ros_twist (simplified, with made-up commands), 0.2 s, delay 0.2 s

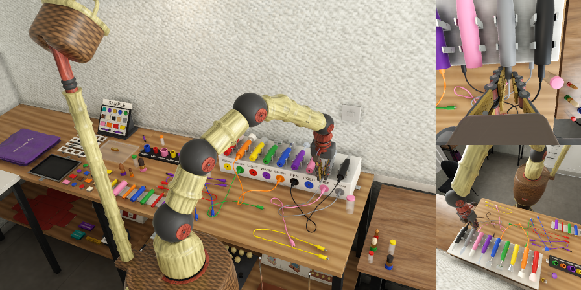R 702 -289 137, 11 0 -99, 1 -100 0, 13. Base. Camera -702 -670 1319, 70 44 -57, 46 -88 -11

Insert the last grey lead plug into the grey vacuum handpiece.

twist: {linear: {x: -0.007, y: 0.001, z: 0.005}, angular: {x: 0.00, y: 0.00, z: 0.00}}
gripper: {position: 0.023}
cmd_vel: {linear: {x: 0.000, y: 0.000}, angular: {z: 0.00}}
